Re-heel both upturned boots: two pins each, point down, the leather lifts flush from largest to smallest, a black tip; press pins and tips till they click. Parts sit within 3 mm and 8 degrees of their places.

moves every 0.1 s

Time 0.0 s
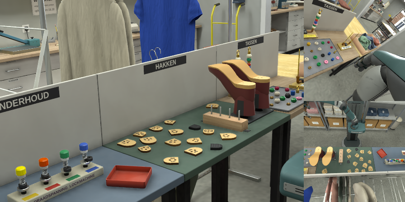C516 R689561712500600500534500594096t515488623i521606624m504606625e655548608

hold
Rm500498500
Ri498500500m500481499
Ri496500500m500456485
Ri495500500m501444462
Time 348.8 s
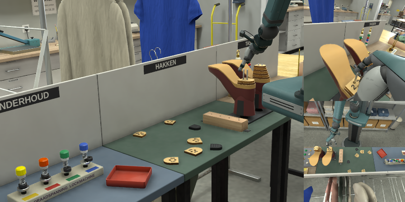C516 R594597699454588514529500596051t515502624i515592625m506543575e626482613

R465524456498482492500
R465527457498481492500
R465528457499481492500
R465529457500481493500
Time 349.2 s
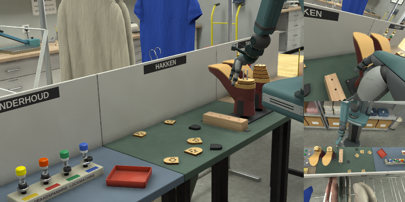C516 R580609680463593501502500600051t515502624i515592625m506543575e619483613

R464529456500480493500
R464529455501479493500
R464529455501479494500
R464528455502479494500
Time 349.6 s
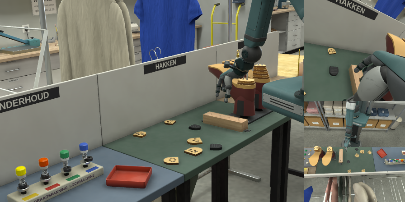C516 R566621661475596493471500596051t515502624i515592625m506543575e608488615

R465528455502478494500
R465529455502478495500
R465529454503479496500
R465529454503480497500
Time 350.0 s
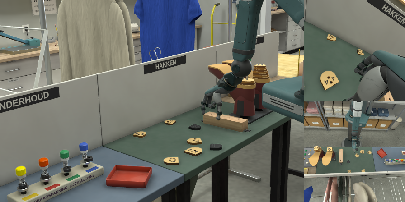C516 R552634643486599490442500582051t515502624i515592625m506543575e593496614

R465529454502480497500
R466529455502481497500
R470529461502484498500
R476529469502487499500
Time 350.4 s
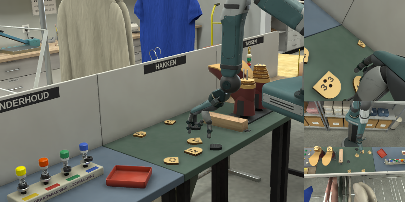C516 R539646625493599491422501563051t515502624i515592625m506543575e578507609

R486525481501492500500
R494519491
R498509497
hold
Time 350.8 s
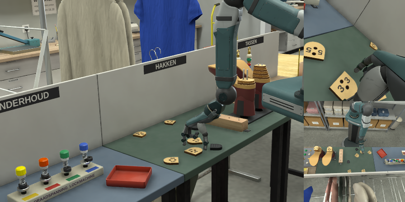C516 R535654620494599491418500557051t515502624i515592625m506543575e571514608

R500500500
hold
R500501500t500506500i500495500
R500505500
R501509500t500506500i500495500
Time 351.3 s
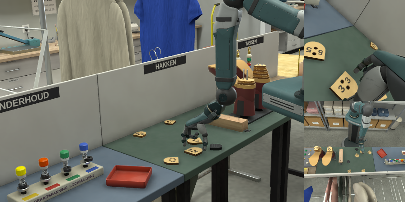C516 R535655620494599491418500557045t515505624i515588625m506543575e571515608

R501510500t500505500i500495500
R500508500t500505500i500495500
R500504500t500505500i500495500
Rt500504500i500495500
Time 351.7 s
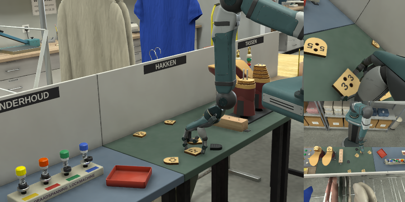C516 R535659620494599491418500557038t515510624i515583625m506543575e569519609

Rt500504500i500495500
Rt500501500i500498500
Rt500503500i500497500m500500497
Rt500504500i500496500
Rm500500497
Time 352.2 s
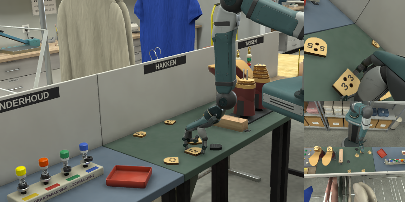C516 R535659620494599491418500557035t515511624i515581625m506543572e569519609

Rm500500497
R500500501498503502500
R501500501496508504500
R502500501492513506500
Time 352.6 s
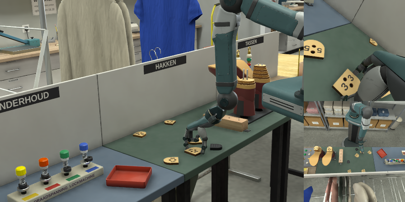C516 R535659620489599488423500564035t514512624i515581626m506543570e569519609

R502500502490518509500t501504500m500501499
R503501502489521513500
R504501501488521515500
R504502501488520517500
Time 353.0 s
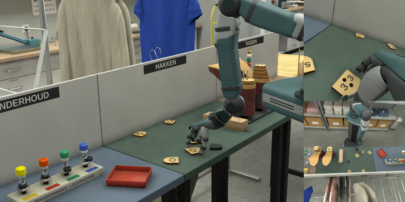C516 R536658620465591478446500584036t515512624i515581626m506544569e569523611

R504502501489519518500
R504502500491516517500
R504503500493512516500
R502502501496508511500
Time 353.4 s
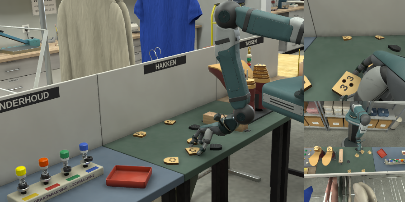C516 R536659620440577478465500594036t515512624i515581626m506544569e566533614

R501501501498504507500
hold
hold
R500500500500500500500t499503500i500497500
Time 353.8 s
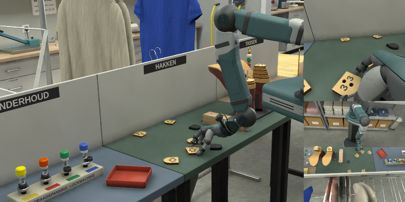C516 R536659621436574478467500595036t515512624i515581626m506544569e565536615

R500498500t500501500i500499500
R500493500499501502500t500499500i500501500
R500490499498503505500t500497500i500503500
R500493499497505511500t500495500i500505500
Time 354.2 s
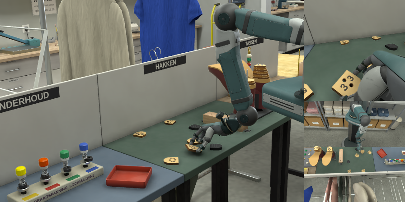C516 R536656620433571478469500595038t515510624i515582626m506544569e565535615

R500499499496507516500t500491500i500510500m500500503
R500502499495506516500t500493500i500508500m500499504
R500502499496505513500m500499504
R501501500498503509500i500501500m500500503
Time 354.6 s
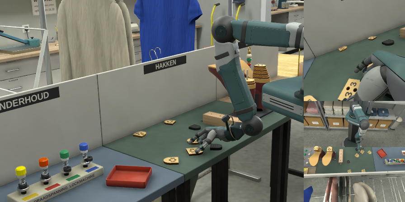C516 R535656620417553481478500598050t515502624i515591626m506543573e563545615

R500501500499501505500
hold
R500500500500500501500
hold
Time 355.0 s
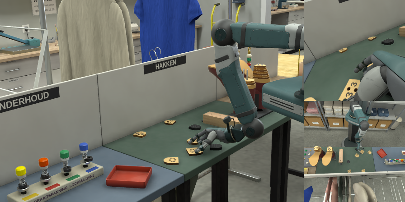C516 R535656620415550482479500598051t515502624i515591626m506544574e563548615

hold
R501505500t500505500i500497500
R501509499
R501509499i500497500
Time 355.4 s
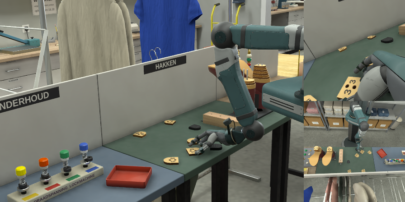C516 R535658620415550482479500598045t515506624i515589626m506544574e563550615

R501507500t500504500i500497500
R501505500t500504500i500496500
Rt500504500
Rt499504500i500496500
Rt499504500i500496500
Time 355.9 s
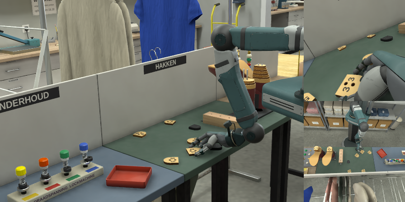C516 R536660620415550482479500598040t516510624i515586626m506544574e563552616

Rt499504500
Ri500496500
Rt499503500i500496500
Rt499498500i500496500
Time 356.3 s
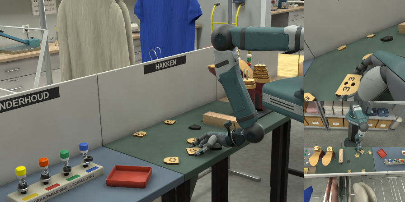C516 R536660620415550482479500598036t516512625i515582626m506544574e563552616

Rt499500500i500499500
Rt499504500i500496500m500500498
Rm500500497
Rt499505500m500500497
Rt499505499i500496499m500500497
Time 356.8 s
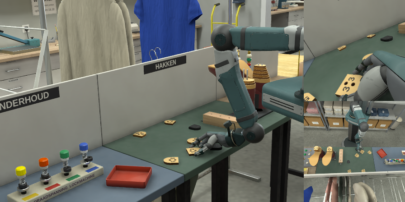C516 R536660620415550482479500598035t516512625i515581626m506544571e563552616

Rm500500497
hold
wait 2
R500499500
hold
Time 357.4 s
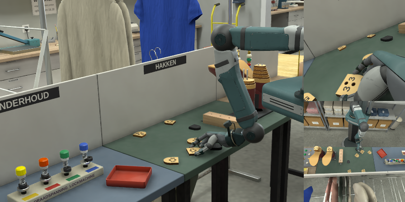C516 R536659620415550482479500598035t515513624i515581625m506544568e563552615

R500497500
R500488501
R502479503500501500500
R510471514500504500500
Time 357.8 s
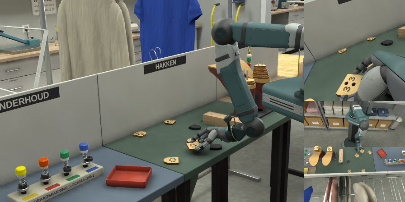C516 R536653621415550483480500598035t515513624i515581625m506544568e563547616

R518466525500508500500
R525466535500511500500
R529469541500513500500
R530471544500514500500
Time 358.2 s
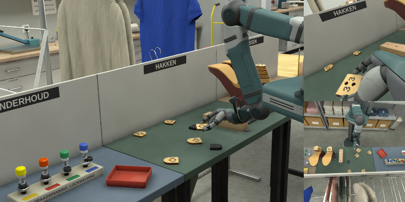C516 R547639637414550498498500600035t515513624i515581625m506544568e573532625

R530472544500514501500t501505500i500495500m500500499
R531471544500514501500
R531471544500514500500
R531472544500514500500
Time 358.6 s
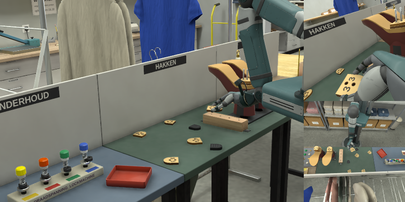C516 R559628654414550514516500599034t515513624i515581625m506544567e589518632

R532472544500513500500
R532471544500513500500
R533471543500513500500
R534471542501512500500
